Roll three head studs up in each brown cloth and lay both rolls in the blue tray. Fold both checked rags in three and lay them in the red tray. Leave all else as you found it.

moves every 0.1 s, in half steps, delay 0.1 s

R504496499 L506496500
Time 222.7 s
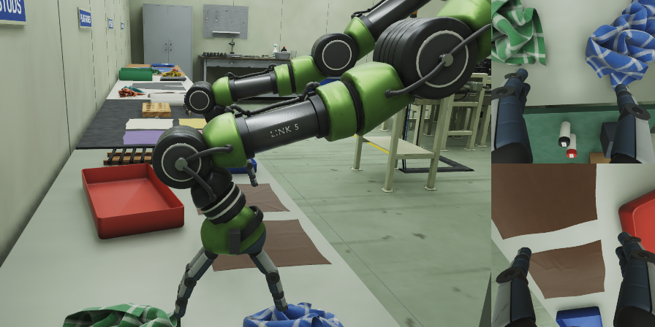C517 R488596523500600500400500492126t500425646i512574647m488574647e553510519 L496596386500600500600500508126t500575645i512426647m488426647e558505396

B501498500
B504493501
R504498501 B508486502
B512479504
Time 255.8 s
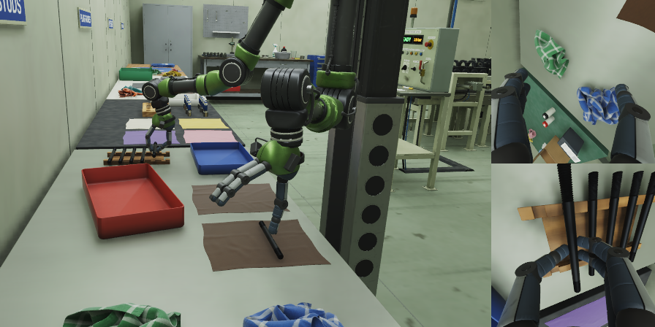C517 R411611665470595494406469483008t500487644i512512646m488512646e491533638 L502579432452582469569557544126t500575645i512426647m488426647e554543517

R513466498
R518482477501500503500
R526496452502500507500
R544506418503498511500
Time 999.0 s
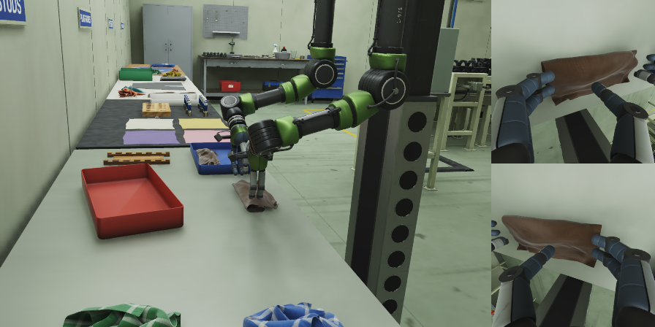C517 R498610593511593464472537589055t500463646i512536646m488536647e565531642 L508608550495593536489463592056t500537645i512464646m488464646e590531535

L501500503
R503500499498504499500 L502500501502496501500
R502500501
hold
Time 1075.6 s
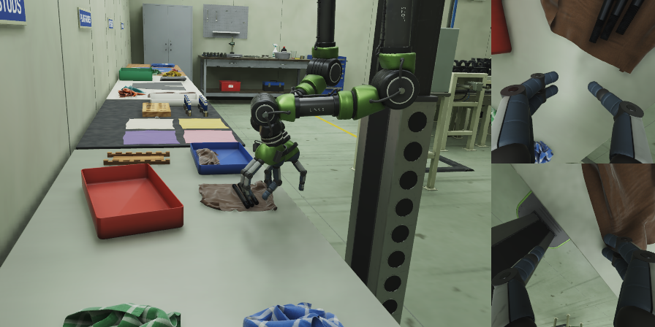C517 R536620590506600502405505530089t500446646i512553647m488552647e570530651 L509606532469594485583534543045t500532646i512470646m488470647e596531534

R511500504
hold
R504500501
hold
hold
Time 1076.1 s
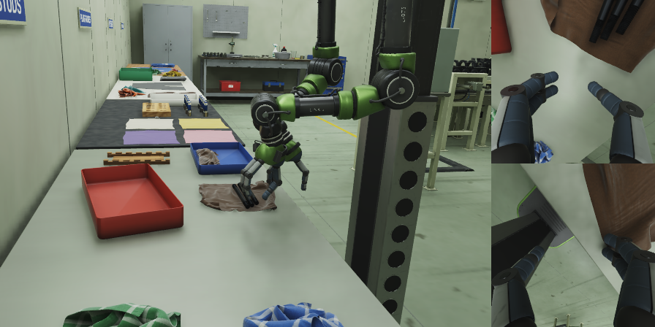C517 R537620591506600502405505530089t500446646i512553647m488552647e571530652 L509606532469594485583534543045t500532646i512470646m488470647e596531534

R502492501t500507500i500491500m500493500 L494500504t500499500i500501500m500501500
R502482501t500510499i500488500m500489499 L485500512499498502500t500493498i500505499m500505499
R502472501t500510500i500488500m500489500 L472500520497496503500t500497500i500503500m500503500
R500464500498502499500t500511500i500488500m500488500 L463500528497494503500t500495499i500504499m500504499
R492464504496514499500t500503500i500499500m500499500 L458500532497492503500t500487497i500510498m500510498
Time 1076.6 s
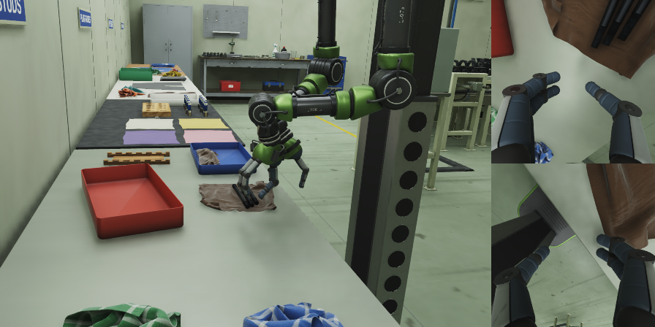C517 R537618591506600502405505531069t500456646i512541647m488542647e572530653 L507606533469594484583535544038t500527645i512473646m488473646e595531533

R482466509495528496500t500507499i500495499m500495499 L455500534499492504500t500498500i500502500m500502500
R468470515495538496500t500503500i500497500m500497500 L458502532499492504500t500493498i500506499m500506499
R451472520495542496500t500505500i500495500m500495500 L460502531499494504500t500507502i500496501m500496501
R438476522493544496500t500504500i500498500m500497500 L463502528497494503500m500497501
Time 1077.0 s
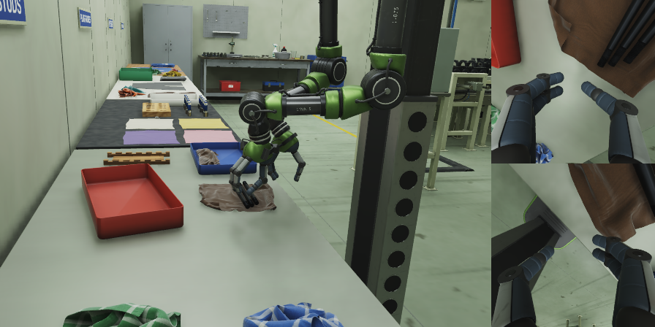C517 R533612592508600498411508546055t500463645i512535646m488536647e576529653 L499607539468593481580537547025t500521644i512479645m488478645e587531533

R431480525493544496500t500513498i500491499m500491499 L468502525497494503500t500506502
R426484526493544496500t500504500i500497500m500497500 L470504522499494504500i500498501
R425488524493544496500t500498500i500500501m500500501 L474504521499494502500
R429492519493544496500t500495501m500502501 L475506519499494502500
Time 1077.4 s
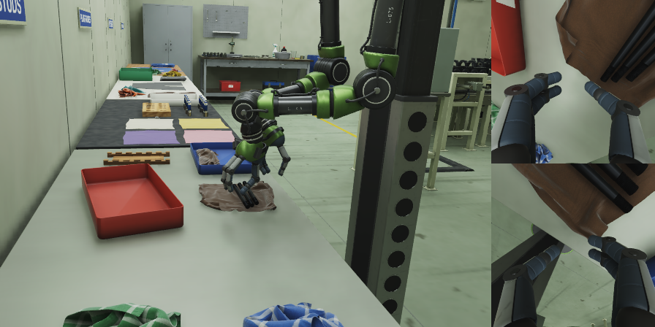C517 R522609596510599492425513565045t500469645i512531646m488531647e576530649 L494607543467592478578539549035t500526646i512474647m488475646e582531534

R434496514491544495500i500502500 L477506520
R435500512489542494500 L479508518499496502500
R434502510487542494500 L480508517499496502500
R436504508485542493500 L480510515499496502500
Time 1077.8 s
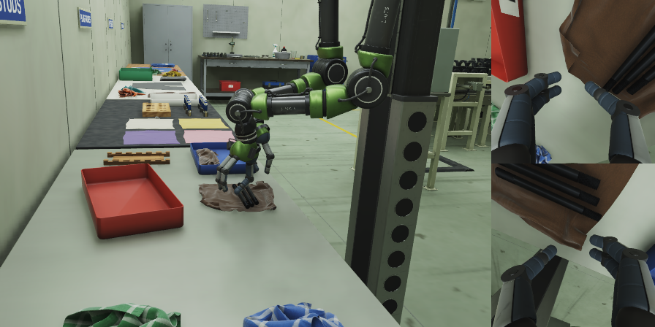C517 R511609598511598484443519580049t500466646i512533646m488532647e573530645 L490609545467592477576540551035t500527646i512474647m488475646e578531535

R434506508485542493500 L480512515499496502500
R441508506485542493500 L482514515499496502500
R448510506485542493500 L485514514499496502500
R461512504485542493500 L485514512499496502500
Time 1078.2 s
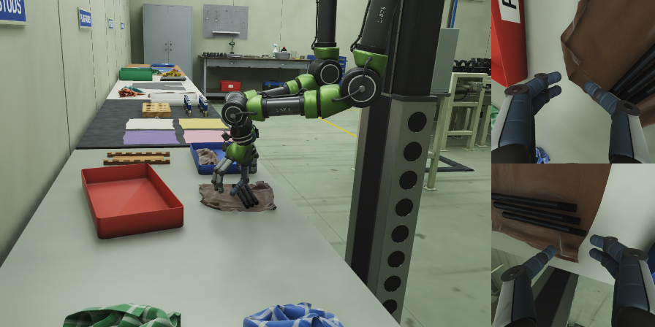C517 R501610598510596474463528588049t500466646i512533646m488532647e569531643 L487611548467591476575541553035t500527646i512474647m488475646e574531536

R473512504487538494500 L488516511499496502500
R487516502491528495500 L491518510499496502500
R494520500 L493518508499496502500
R498522499 L494516506499496502500
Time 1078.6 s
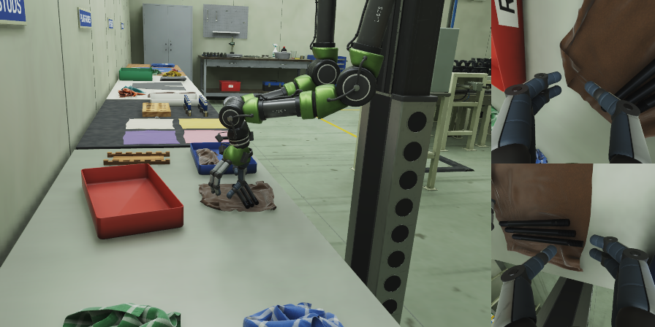C517 R498612599508594467478534592049t500466646i512533646m488532647e568531642 L485613549467591475573542554035t500527646i512474647m488475646e572530536

R500520500 L497512503
hold
R502508501 L502504501
hold
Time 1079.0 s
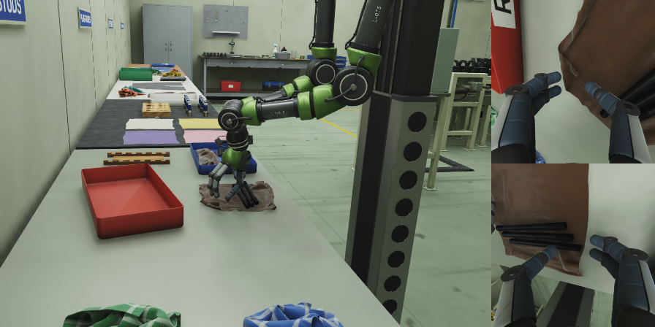C517 R497615599508594467480534592049t500466646i512533646m488532647e567531642 L484615550467591474572542555035t500527646i512474647m488475646e570530537

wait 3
R503498499
hold
L501500498
hold
hold
L503498499
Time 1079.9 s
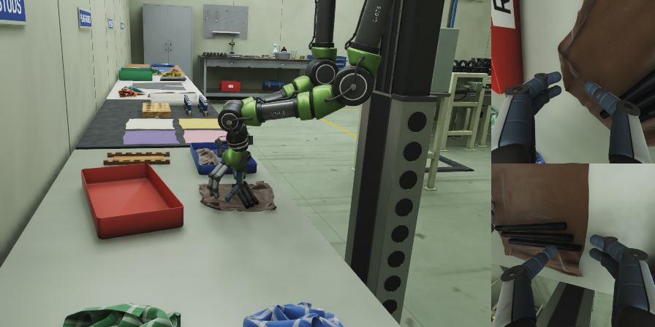C517 R497615599508594467480534592049t500466646i512533646m488532647e567531642 L484616549467591474572542555035t500527646i512474647m488475646e570530537

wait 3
R503502499499500502500 L500502500
R502506494 L496506499
R503510491 L491510497
R504510489 L487512496
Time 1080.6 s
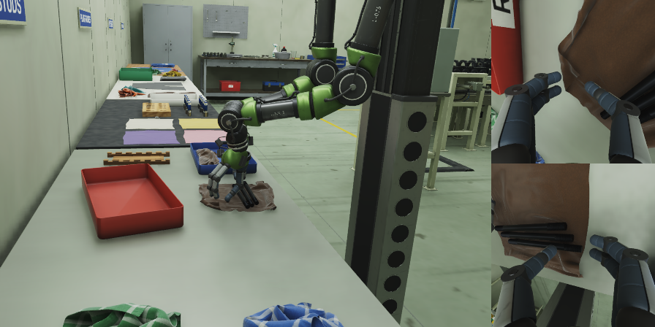C517 R497616598507594466480534592049t500466646i512533646m488532647e567531642 L484616549467591474572542555035t500527646i512474647m488475646e570530537

R504508487 L482510496
R504504487 L480508496
R504502487 L481504494
R504500487 L482502490
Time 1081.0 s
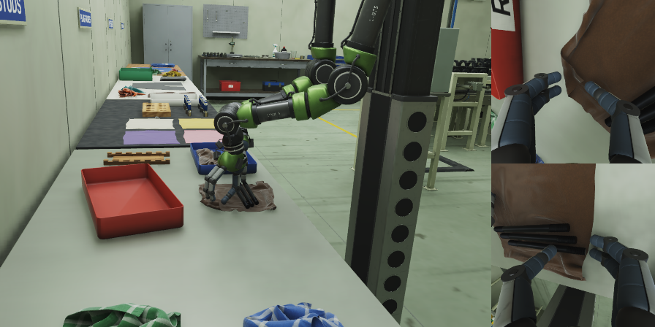C517 R498617596507594466480534592049t500466646i512533646m488532647e566531642 L481618549467591474572542555035t500527646i512474647m488475646e566529537

R505500485 L479498487
R505498485 L480498485
R505498485 L478498482
R505498485 L477498482
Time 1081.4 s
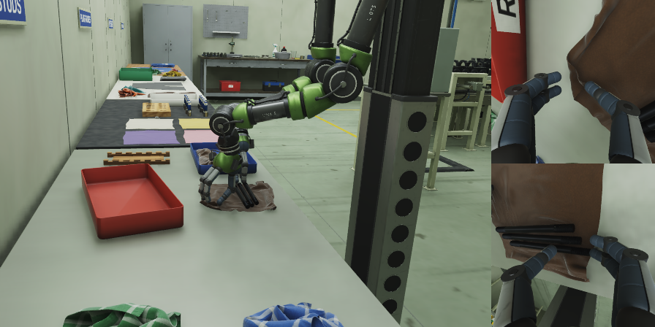C517 R498617594507594467480534592050t500466646i512533646m488533647e566531642 L477618546467591474572542555035t500527646i512474647m488475646e562528538

R505498485m500500499 L477498482
R505498485 L478500482
R506498487 L478498482
R506500487 L478498482
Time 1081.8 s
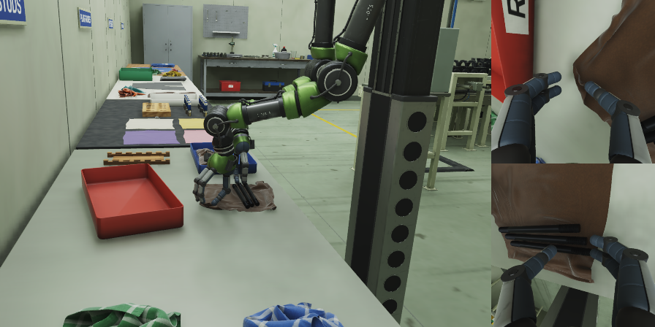C517 R499617592507594467480534592050t500466646i512533646m488534646e566531642 L474618544467591474572542555035t500527646i512474647m488475646e559527537

R506500489 L479498480
R503500491 L482498479
R503498492m500499500 L480496479
L481498481
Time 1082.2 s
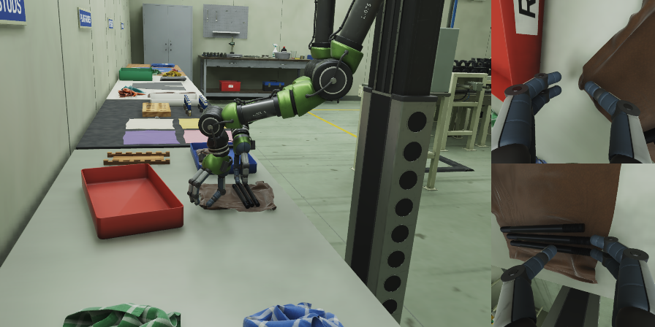C517 R499617590507594467480534592050t500466646i512534646m488534646e566531642 L470618541467591474572542555035t500527646i512474647m488475646e555526537

L483496482
R501498503i500499500 L485494482
R501496509 L487488483
R499494515 L488484485
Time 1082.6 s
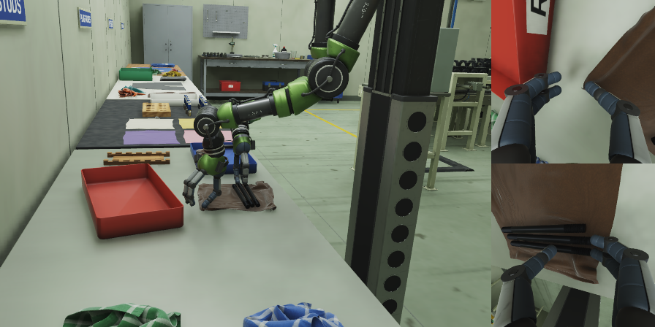C517 R499617590507594466480534592050t500466646i512533646m488533646e566531642 L467617538467591474572542555035t500527646i512474647m488475646e552525536

R499494516 L489482488
R499494516 L492482491
hold
L499492497
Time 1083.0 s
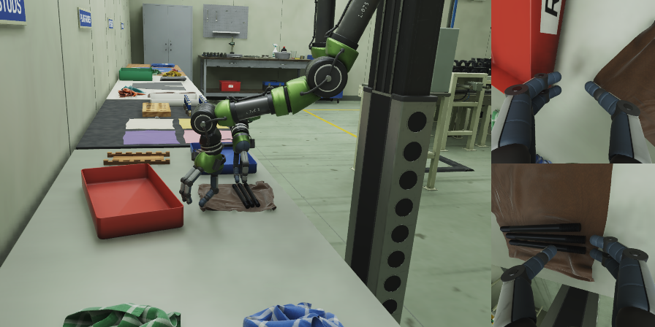C517 R499616592507594466480534592050t500466646i512533646m488533646e567531642 L465615536467591474572542555035t500527646i512474647m488475646e552525536

hold
hold
hold
R500490500506496502500t500504500i500496500m500496500 L502496501t500497500i500504500m500503500
R499480502511492504500t500512500i500488500m500488500 L502494501t500495498i500504499
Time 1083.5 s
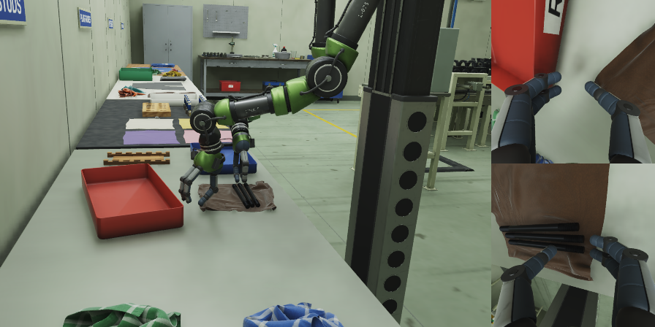C517 R499616593507594467479534592048t500467646i512532646m488532646e567531642 L465614536467591474572542555034t500526646i512475647m488475646e551525536

R501470503521486507500t500512500i500488500 L502492501t500497500i500503500
R501464503528480511500t500512500i500488500m500488500 L504488501t500493498i500505499m500504499
R503466499529472514500t500503499i500498500m500498500 L504488501t500500501i500501500m500501500
R504472495529468516500t500510497i500493498m500493498 L506486502
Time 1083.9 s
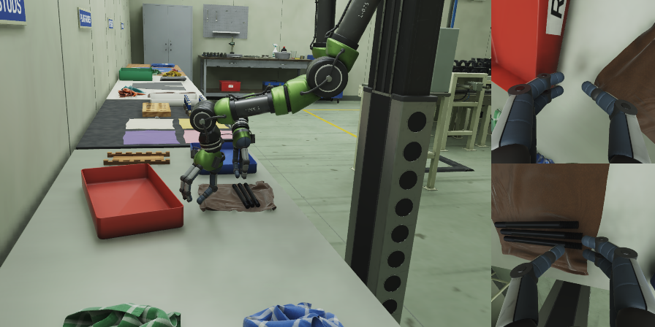C517 R498612593506597477471523593023t500480646i512520647m488520646e568531643 L465613536467591474572542555024t500520644i512479646m488479646e552525536

R507478492526464517500t500502500i500499500m500499500 L506488500m500499501
R508482488525462519500t500509497i500493498m500493498 L504488499
R509482484523462518500t500498501i500499501m500499501 L506488500
R510484482523462518500t500503499i500497499m500497499 L506488500
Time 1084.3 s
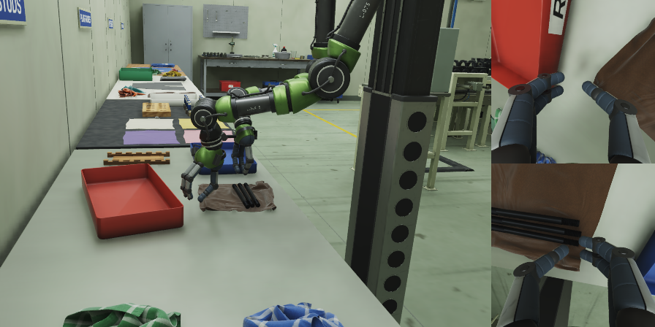C517 R499609592498600494450504587012t500487643i512515645m488515645e568531644 L466611536467591474572542555027t500523646i512479646m488478647e553526536

R513486479523462518500t500509497i500493498m500493498 L506488502
R514488477523462518500t500500501i500499500m500499500 L506490502
R514490477523462518500t500494503i500503502m500503502 L506490500
R512492477523462518500t500492503 L506492500
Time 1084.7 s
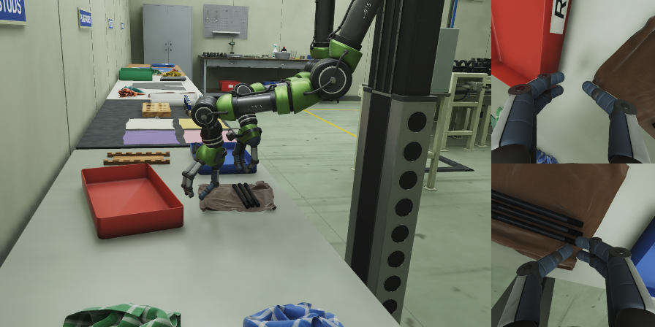C517 R501607589488599505434488574009t500487644i512514646m488514645e567531645 L466610537467591474572542555027t500523646i512479646m488478647e555526536

R512492477523462518500 L507492498503498499500
R512494477523462518500i500501500 L509492499
R512496477523462520500 L509492497503500497500
R513498479520462523500 L510492495
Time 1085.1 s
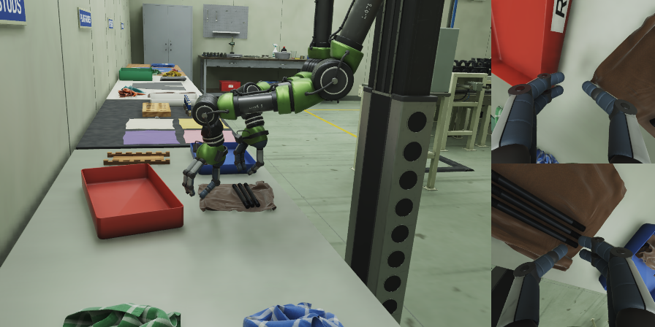C517 R502606586478597513424475559016t500483646i512516647m488516647e565531645 L467609536467591475572541556027t500523646i512479646m488478647e555526535

R513500479515464526500 L511492493503500497500
R513502481511464529500 L513492494
R511502480509464530500 L513492492503500497500
R511502480508464532500 L513494492
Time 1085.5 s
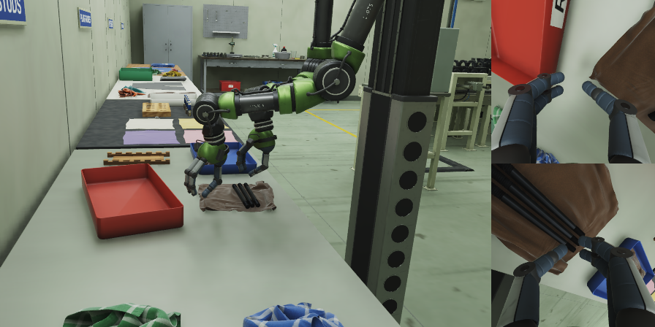C517 R503606583460590515418457538016t500483646i512516646m488516647e565531646 L469608535469592476573539556027t500523646i512479646m488478647e557527535

R509502478506464532500 L514494490503500497500
R509504478506464532500 L516494489
R509504478508464532500 L517494487501500496500
R511506480508464532500 L518494485501500496500
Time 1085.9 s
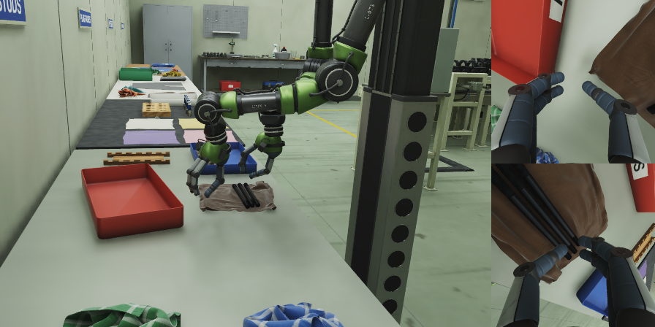C517 R504606580445583510420444523016t500483646i512516646m488516647e566531649 L471607534470593478573537557027t500523646i512479646m488478647e558527534

R509506480508462532500 L520494483501500496500
R509506480506462532500 L520494483503500497500
R507508479506464532500 L520494483503500497500
R507510479506464532500 L521496482
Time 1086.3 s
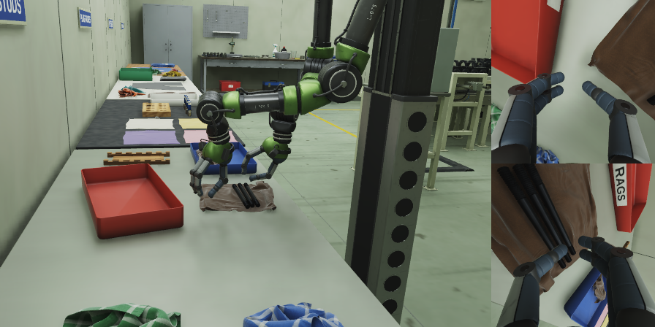C517 R505607576429570499430429503016t500483646i512516646m488516647e566530652 L474606531472594479574535557027t500523646i512479646m488478647e560528533

R502520480504464533500 L523496482503500497500
R502528482500464532500 L523498480
R501532485498472525500 L521496480503500497500
R503530492497480516500 L523498480
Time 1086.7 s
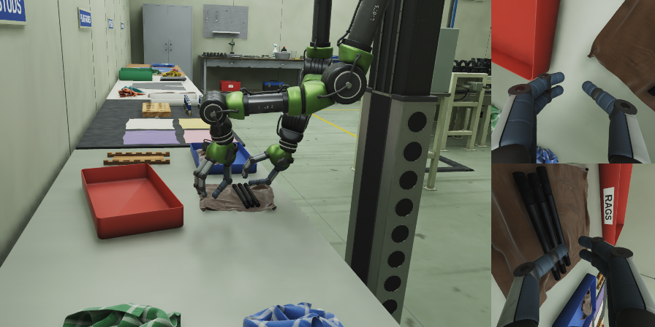C517 R504611572419557486444418490016t500483646i512516646m488516647e565530653 L477606528473594480575533558027t500523646i512479646m488478647e563529533

R501524496 L520498483501500496500
R503516499 L517498487
R503510499 L511498491
R502504501
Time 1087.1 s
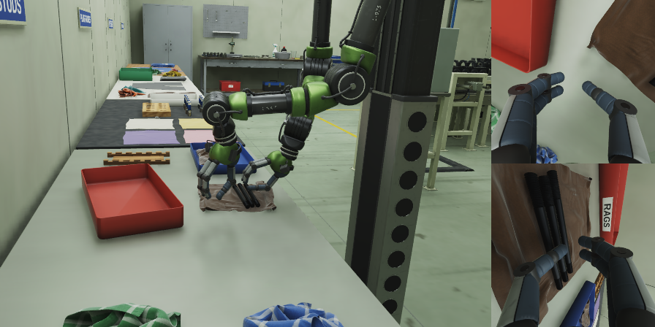C517 R504614572418554482447416488016t500483646i512516646m488516647e565530653 L479606526475595481575532558027t500523646i512479646m488478647e564529532

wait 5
R502500501
R502502501
R502504501
hold
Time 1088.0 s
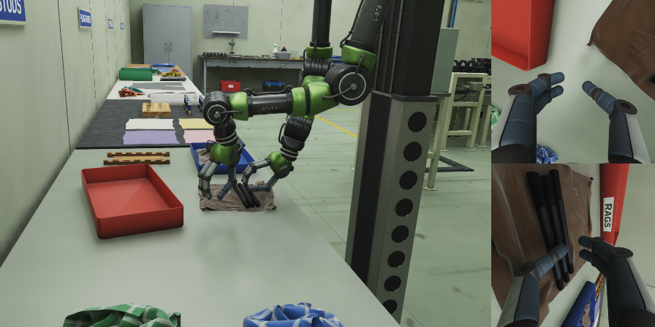C517 R504614572418554482447416488016t500483646i512516646m488516647e565530653 L480606525475595481575531558027t500523646i512479646m488478647e565529532

R502504501
R500504500
R496504499
R488504498
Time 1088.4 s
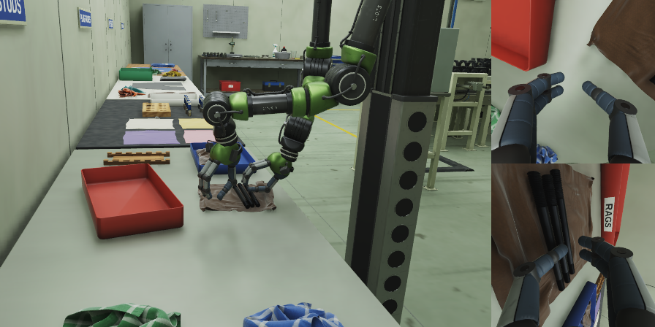C517 R504615572418554482447416489015t500484645i512516646m488516647e565530652 L480606525475595481575531558027t500523646i512479646m488478647e565529532

R484504497
R480504496t500498501
R480502498t500497501
R480502498t500496501
